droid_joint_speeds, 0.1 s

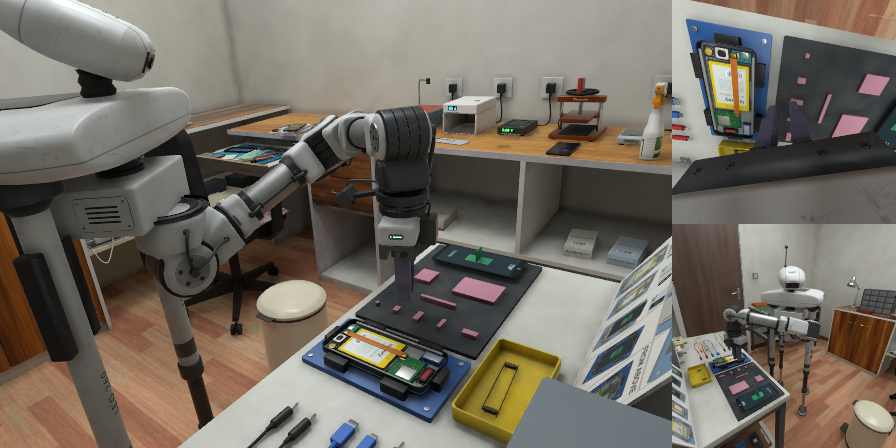R joints -41 114 70 108 61 100 -62, 632 -145 71, 0 0 -100, 22 97 0, 16. Torso joints 379. Base. Camera 601 -732 419, -9 92 -38, 99 7 -9

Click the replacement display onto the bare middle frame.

[-0.32, 0.02, 0.16, -0.28, 0.09, 0.00, -0.52, 0.85, -0.001, 0.000, 0.000, 0.00]
